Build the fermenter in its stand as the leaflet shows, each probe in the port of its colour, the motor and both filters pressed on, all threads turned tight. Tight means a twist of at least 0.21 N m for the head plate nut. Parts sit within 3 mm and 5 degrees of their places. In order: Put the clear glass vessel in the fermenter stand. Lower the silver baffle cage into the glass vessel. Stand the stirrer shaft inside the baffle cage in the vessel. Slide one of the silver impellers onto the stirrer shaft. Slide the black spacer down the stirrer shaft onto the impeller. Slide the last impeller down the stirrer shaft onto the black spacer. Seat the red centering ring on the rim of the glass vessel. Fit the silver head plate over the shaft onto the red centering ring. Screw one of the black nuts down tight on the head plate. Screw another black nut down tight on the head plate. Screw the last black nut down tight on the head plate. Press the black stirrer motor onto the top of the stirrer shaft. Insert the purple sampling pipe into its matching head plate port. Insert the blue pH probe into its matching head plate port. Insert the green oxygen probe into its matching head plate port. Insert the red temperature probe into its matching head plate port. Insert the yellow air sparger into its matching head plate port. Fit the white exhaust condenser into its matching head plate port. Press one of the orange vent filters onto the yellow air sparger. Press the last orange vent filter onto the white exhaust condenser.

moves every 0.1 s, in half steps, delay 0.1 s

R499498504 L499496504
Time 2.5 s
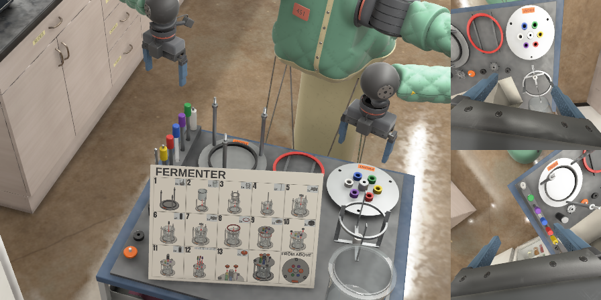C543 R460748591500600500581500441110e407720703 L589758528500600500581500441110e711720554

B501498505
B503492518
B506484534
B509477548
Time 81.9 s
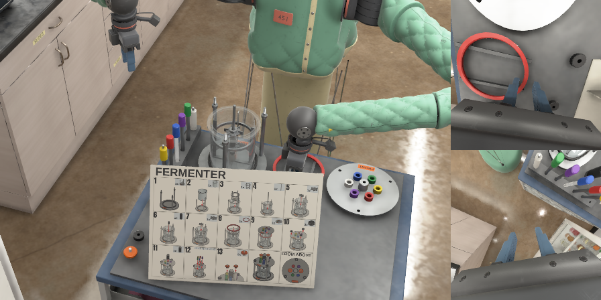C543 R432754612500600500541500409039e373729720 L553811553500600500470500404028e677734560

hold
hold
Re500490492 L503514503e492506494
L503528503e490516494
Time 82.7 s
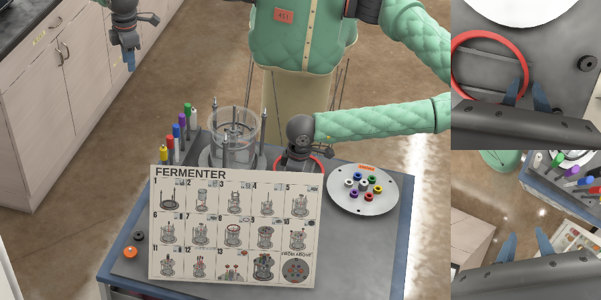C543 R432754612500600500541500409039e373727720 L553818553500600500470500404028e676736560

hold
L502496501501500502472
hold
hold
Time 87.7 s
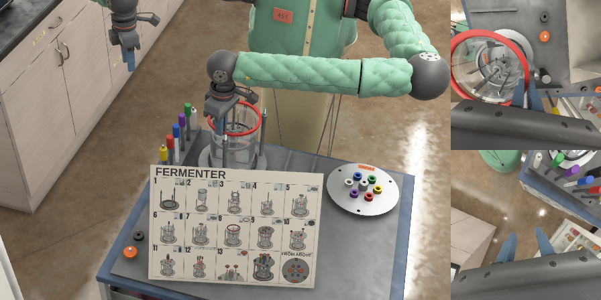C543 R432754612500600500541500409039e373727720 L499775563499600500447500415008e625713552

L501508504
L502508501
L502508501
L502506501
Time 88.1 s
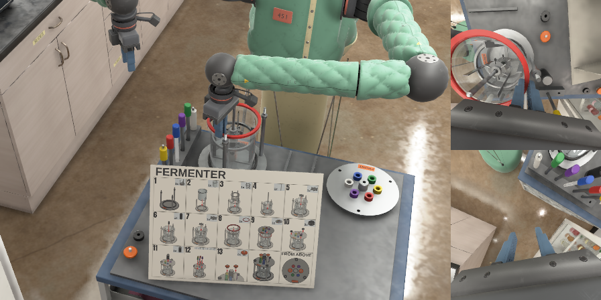C543 R432754612500600500541500409039e373727720 L498777563500600500447500415008e625714552

L502496501
hold
hold
L503498503
hold
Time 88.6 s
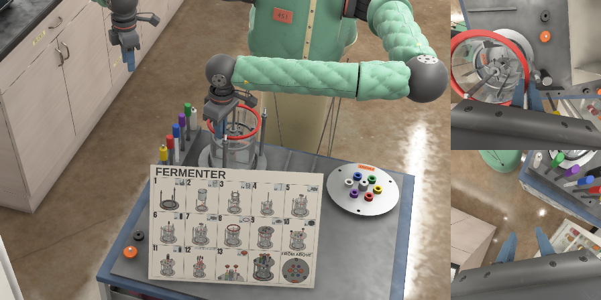C543 R432754612500600500541500409039e373727720 L498777563500600500447500415008e625715552

hold
L502498501500500500511
hold
hold
L503498503
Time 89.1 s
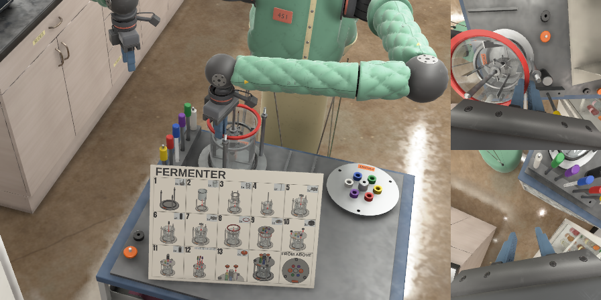C543 R432754612500600500541500409039e373727720 L498777563500600500447500415018e625715552

L503496503
L503482503
L504464501
L506438500
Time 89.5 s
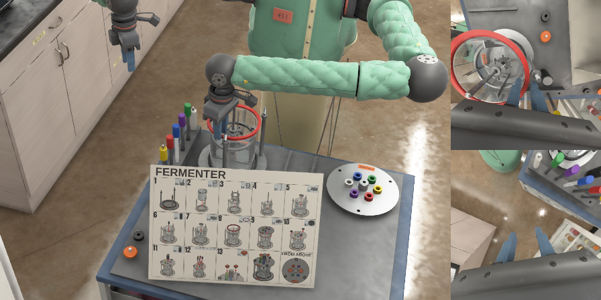C543 R432754612500600500541500409039e373727720 L498776564500600500447500415019e625714552

L511414501500500500503e498464507
L537432499e526472506
L575474495500502500500e565496504
L599512491500504500500e583520503
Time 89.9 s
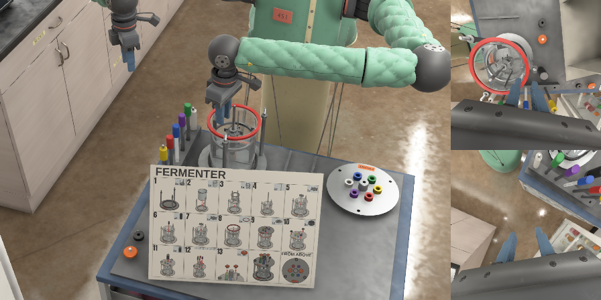C543 R431754612500600500541500409039e373727719 L504762563500600500446500416022e634707553

L603532490500504500500e586532505
L603542490500504500500e589534508
L599542493500504500504e584534511
L600542495e589534516
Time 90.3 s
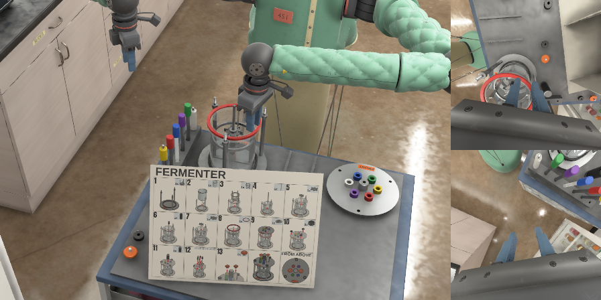C543 R432753612500600500541500409039e373727719 L523768560499600500444499417022e650711555

L598540495500504500500e588534521
L601540490e587536525
L601540490501504498503e584532528
L601542490e583528532
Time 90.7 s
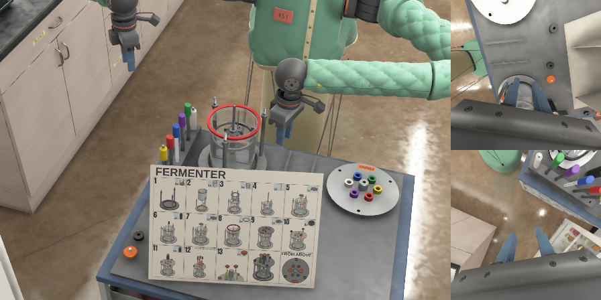C543 R432753612500600500541500409039e373727720 L548779558499600500442499419029e677720561

L599542493500504500500
L601542492500504500500
L599540491500504500504
L599540493e577528548
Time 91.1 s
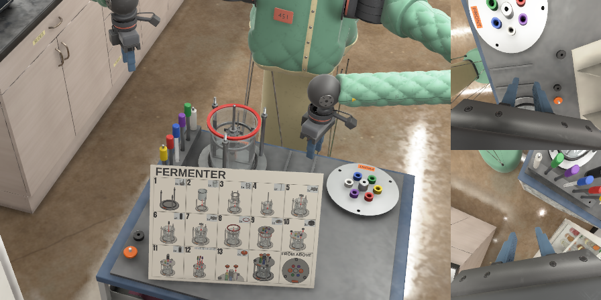C543 R432753612500600500541500409039e373727720 L569789555500600500439500421033e698726571

L599540491500504500500e576520553
L595538492e565518551
L591538493499502498500
L575530495499502498500
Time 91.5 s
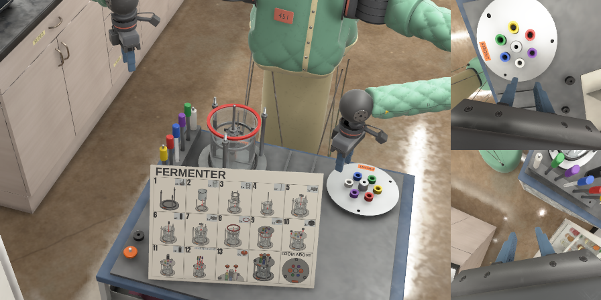C543 R432754612500600500541500409039e373728720 L588797553499600500438500422033e711729581

L563526494500502500503
L541514498
L527508499500502500500
L515504500
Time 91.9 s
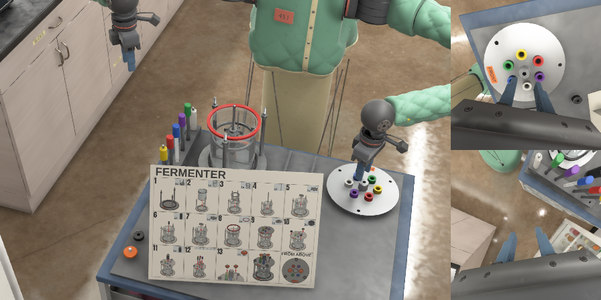C543 R432753612500600500541500409039e373728720 L601803551500600500437500423036e721733590

L508502500
hold
L502498501
hold
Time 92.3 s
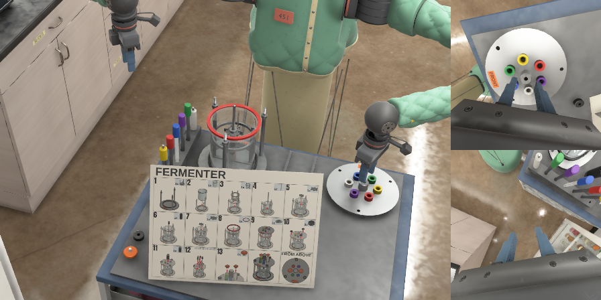C543 R432753612500600500541500409039e373728720 L603804551500600500436500423036e722733591

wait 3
L501498502
hold
hold
L501512502
L501526502
L501538502
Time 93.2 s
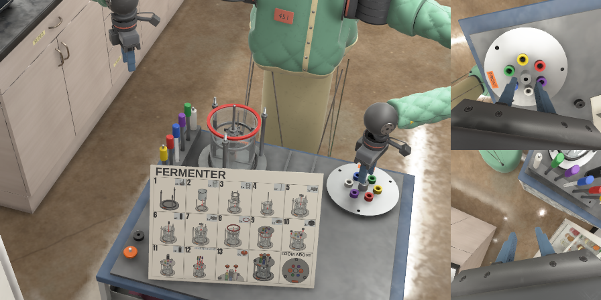C543 R432753612500600500541500409039e373728720 L603807551500600500436500423036e722735591

L502540501498500501500e489510488
L502536501
L502524501
L502512501
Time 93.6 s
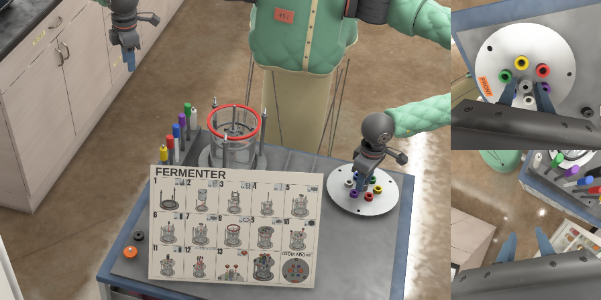C543 R432754612500600500541500409039e373727720 L603814551500600500436500423036e721736590

hold
hold
L502498501500500500463
hold
hold
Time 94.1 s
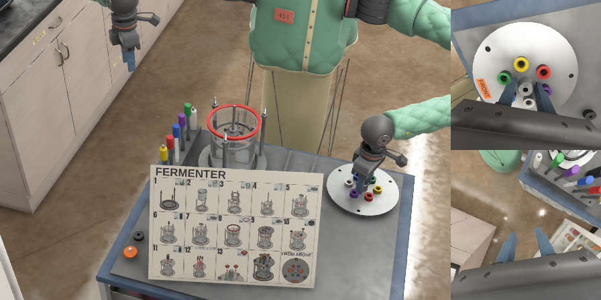C543 R432754612500600500541500409039e373727720 L603815551500600500436500423026e721737590

hold
L501496502
hold
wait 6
L501476502
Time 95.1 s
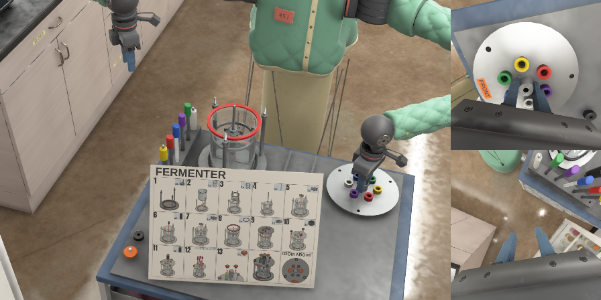C543 R432753612500600500541500409039e373727720 L603815551500600500436500423025e721737590

L499452502
L487418505
Re501498487 L468388510e477464477
L442390517e461460461
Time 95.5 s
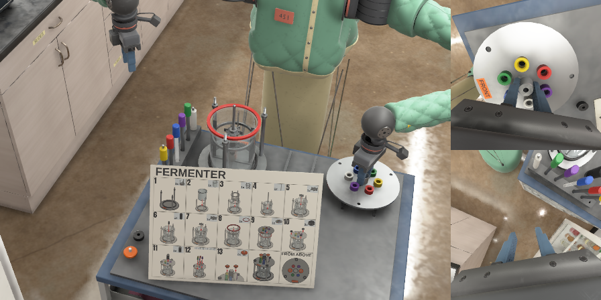C543 R432753612500600500541500409039e373727720 L601805552500600500436500423025e721735590

L423406522e443466447
L415418524e431466441
L415422522e427464442
L415420522e426460445
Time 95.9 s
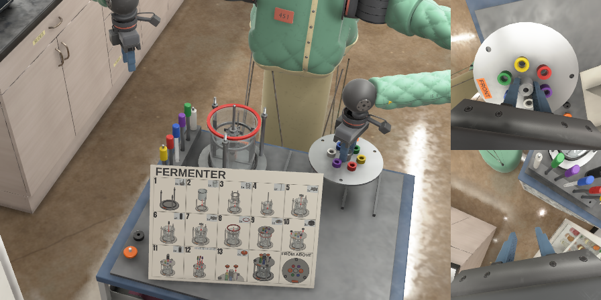C543 R432754612500600500541500409039e373727720 L583786557500600500436500423025e707725578

R503496503 L416418526e420462446
L416420526497500503500e417460451
L416420526e414460454
L418422525e415460458
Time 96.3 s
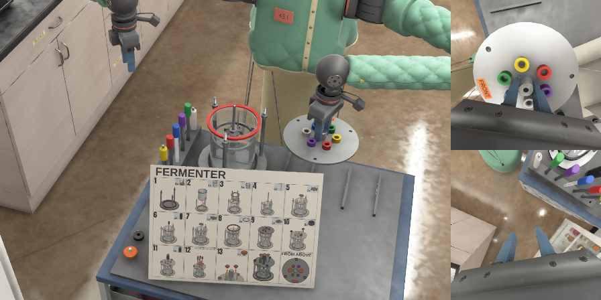C543 R432754612500600500541500409039e373727720 L564771562499600499436499423025e691716568

L414426526e409458460
L413434525e404462463
L410440526e402466465
L406444527e393468468
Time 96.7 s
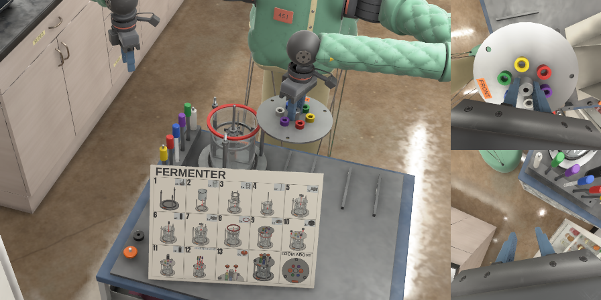C543 R431754612500600500541500409039e373727720 L546760567499600499436499423025e676709563

L404448529e394470472
L407454530e393470478
L406458528499502502500e392476482
L408464526e395480486
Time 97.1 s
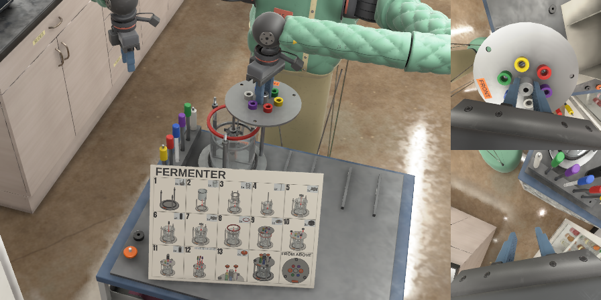C543 R431754612500600500541500409039e373727720 L525752574499600499436499423025e653702557

L418476525e402486490
L445500518498500501500e430504491
L471522509e456518491
L492522502e482518492
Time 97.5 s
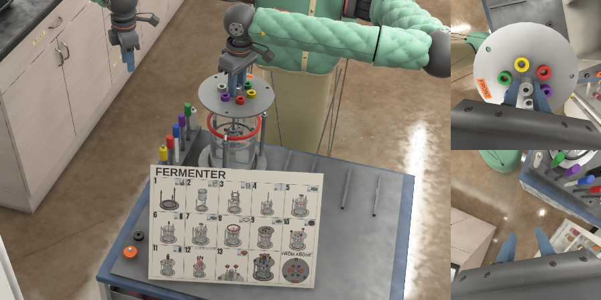C543 R431754612500600500541500409039e373727720 L508752579499600498436498423025e634698556

L502512501e488514495
L507500502e491512496
L505494503e489510497
Le491504498
